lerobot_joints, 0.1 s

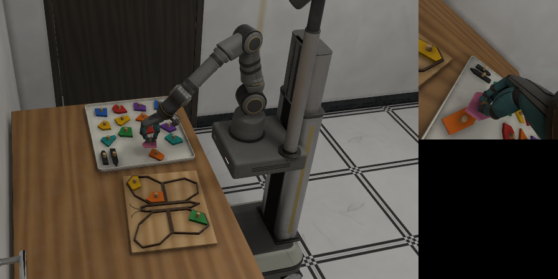R joints 5 3 21 123 -46 30 70, 468 65 880, -1 0 -100, 95 -32 -1, 4, tips 13 29 104, 20 45 106, 5 48 105. Torso joints 446. Base. Camera 794 1642 2053, -27 -76 -59, -96 29 6
{"j1.pos": 5.0, "j2.pos": 3.3, "j3.pos": 21.3, "j4.pos": 123.5, "j5.pos": -46.0, "j6.pos": 30.2, "j7.pos": 70.3, "grip.pos": 6, "thumb_x.pos": 12.8, "thumb_y.pos": 29.3, "thumb_z.pos": 104.4, "index_x.pos": 20.4, "index_y.pos": 45.1, "index_z.pos": 105.9, "middle_x.pos": 5.1, "middle_y.pos": 47.6, "middle_z.pos": 105.3, "t1.pos": 446.1, "forward.pos": 0.0, "left.pos": 0.0, "turn_left.pos": 0.0}

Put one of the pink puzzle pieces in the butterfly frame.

{"j1.pos": 5.7, "j2.pos": 8.9, "j3.pos": 26.0, "j4.pos": 117.6, "j5.pos": -37.1, "j6.pos": 22.8, "j7.pos": 46.9, "grip.pos": 0, "thumb_x.pos": 13.5, "thumb_y.pos": 36.5, "thumb_z.pos": 102.0, "index_x.pos": 19.6, "index_y.pos": 41.7, "index_z.pos": 103.8, "middle_x.pos": 5.0, "middle_y.pos": 44.1, "middle_z.pos": 103.6, "t1.pos": 446.1, "forward.pos": 0.1, "left.pos": -0.1, "turn_left.pos": 0.0}
